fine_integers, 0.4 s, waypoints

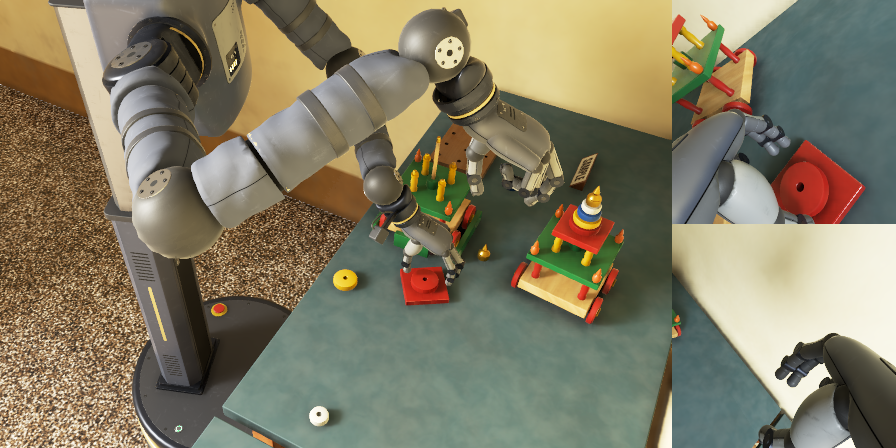R 559 -350 536, 0 0 -100, 100 0 0, 48, tips 15 16 124, 23 78 125, 6 79 125, -10 40 66, -21 39 59. L 500 -77 53, 2 0 -100, -99 15 -2, 71, tips 15 -4 125, 24 -90 125, 7 -89 125, -10 -40 66, -21 -39 60. Base. Camera 447 -990 1101, -10 69 -71, 99 15 0
55896,-35040,53627,22212,22214,-5,4782,1519,1564,12417,2342,7827,12526,605,7865,12495,-969,4014,6643,-2121,3916,5944,49951,-7708,5250,-20328,23741,-213,7058,1465,-376,12481,2387,-8958,12547,666,-8912,12538,-1021,-4025,6621,-2129,-3892,5951,0,0,0

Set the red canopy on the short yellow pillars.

55904,-35071,53599,22210,22214,-3,4796,1531,1551,12416,2339,7834,12524,602,7785,12544,-976,4087,6611,-2067,3916,5944,49593,-7620,4552,-20331,23730,-200,7043,1471,-384,12483,2380,-8971,12533,662,-8930,12540,-1033,-4007,6583,-2095,-3884,5956,-4,0,-3
